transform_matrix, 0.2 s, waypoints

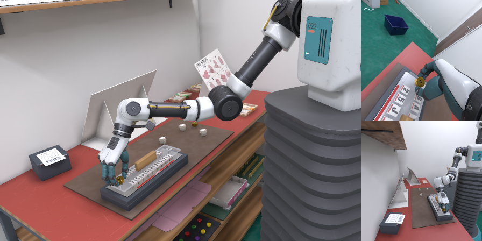R 593 -238 88, 0 -1 -100, 80 61 -1, 26, tips 15 26 124, 23 67 125, 7 68 125, -9 41 57, -22 41 52. Base. Camera 641 618 637, -28 -87 -40, -94 33 -7
matrix: -0.606 0.795 0.000 0.593 0.795 0.606 -0.010 -0.238 -0.008 -0.006 -1.000 0.088; gripper: 0.026; thumb: 0.015 0.026 0.124; index: 0.023 0.067 0.125; middle: 0.007 0.068 0.125; ring: -0.009 0.041 0.057; little: -0.022 0.041 0.052
base: 0.000 0.000 0.000

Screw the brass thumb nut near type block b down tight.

matrix: -0.933 0.361 -0.004 0.594 0.361 0.933 -0.001 -0.238 0.003 -0.003 -1.000 0.088; gripper: 0.008; thumb: 0.016 0.038 0.121; index: 0.023 0.062 0.124; middle: 0.006 0.062 0.123; ring: -0.010 0.041 0.062; little: -0.021 0.040 0.056
base: 0.000 0.000 -0.001
